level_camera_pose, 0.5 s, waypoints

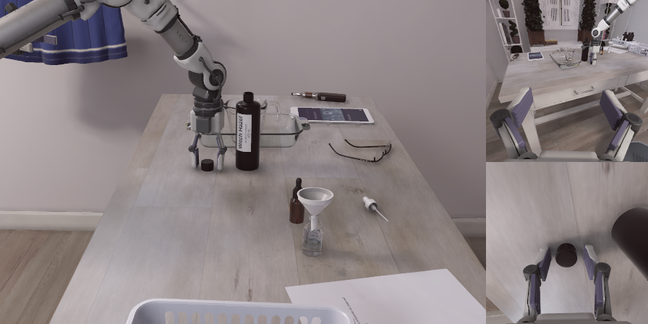R -79 554 1303, -1 100 -1, 98 0 -19, 50. L -592 365 1747, 92 7 -39, -39 2 -92, 96. Camera 1452, 0 39 92, 100 -1 0
R480639576499600499598500481050 L352591687592507461461502408096

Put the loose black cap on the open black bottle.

R480638576500600499598500481011 L352591687592507462461502408096
